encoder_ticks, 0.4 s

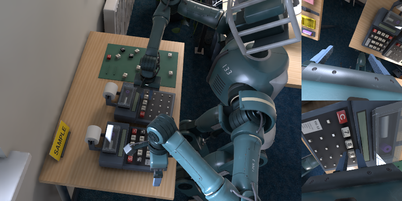R joints 96 20 -112 105 -89 70 -4, 399 -41 843, 0 0 -100, 100 -6 0, 25. L joints 117 85 -89 116 -75 114 -138, 328 401 1066, 0 0 -100, 15 -99 0, 110. Torso joints 353. Base. Camera 353 848 1963, 2 -61 -79, -99 -11 7
3144,2277,779,3239,1038,2842,2007,25,3376,3019,1035,3364,1196,3341,480,110,353,0,0,2048

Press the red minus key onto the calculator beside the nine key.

3194,2364,811,3201,1099,2902,1870,25,3376,3018,1035,3364,1195,3341,480,110,353,0,0,2048
